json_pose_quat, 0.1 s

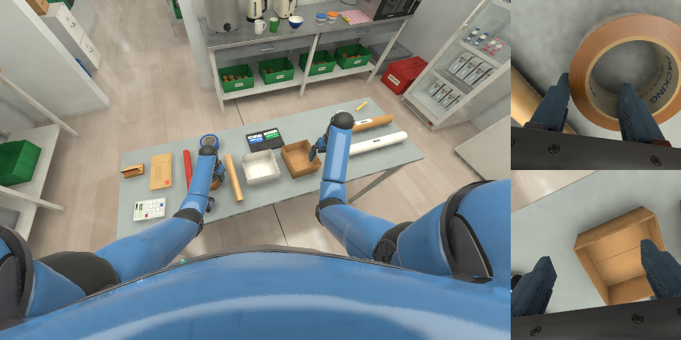R 529 -350 196, 0 0 -100, 0 100 0, 94. L 552 158 34, -1 0 -100, 50 86 0, 52. Base. Camera 96 -5 894, 49 -4 -87, -8 -100 0
{"right": {"position": [0.529, -0.350, 0.196], "rotation": [0.000, 0.000, -1.000, 0.000], "gripper": 0.094}, "left": {"position": [0.552, 0.158, 0.034], "rotation": [0.003, -0.260, -0.966, 0.000], "gripper": 0.052}, "base": [0.000, 0.000, 0.000]}

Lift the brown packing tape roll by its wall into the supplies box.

{"left": {"position": [0.552, 0.158, 0.026], "rotation": [-0.001, -0.260, -0.966, -0.001], "gripper": 0.012}}
